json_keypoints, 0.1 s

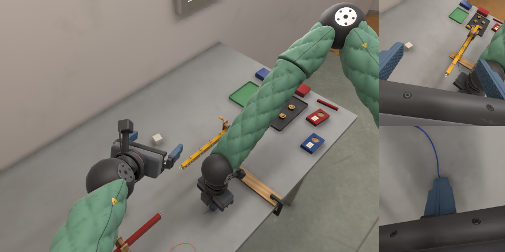R 599 -23 12, 0 0 -100, -99 16 0, 0. L 718 79 337, 31 -83 -47, -94 -35 0, 110. Camera 338 392 939, 44 -50 -74, -76 -66 0
{"right": {"points": [599.2, -22.8, 132.2, 608.6, -24.5, 12.2, 588.9, -21.4, 12.3]}, "left": {"points": [681.0, 178.4, 393.4, 657.4, 56.4, 337.0, 779.0, 102.2, 336.7]}}

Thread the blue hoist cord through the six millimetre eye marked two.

{"right": {"points": [599.1, -23.1, 144.5, 608.5, -24.8, 24.5, 588.7, -21.7, 24.6]}, "left": {"points": [681.1, 178.6, 393.4, 657.5, 56.5, 337.0, 779.1, 102.4, 336.7]}}
